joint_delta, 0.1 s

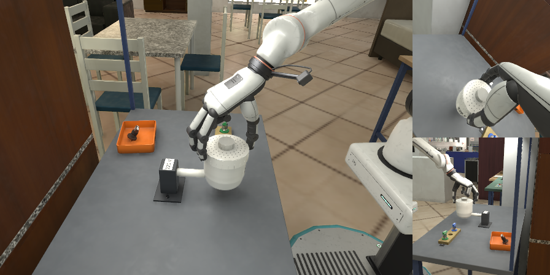R joints 6 2 122 23 27 -49, 593 9 156, -1 1 -100, 98 22 -1, 106, tips 22 3 177, 34 131 178, 9 131 178, -15 61 79, -31 60 72. Torso joints 493. Base. Camera 700 584 563, -8 -83 -55, -100 8 3

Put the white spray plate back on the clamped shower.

R472489512347459748485t501540497i497478500m500481498r500500500l501499501 B500500500
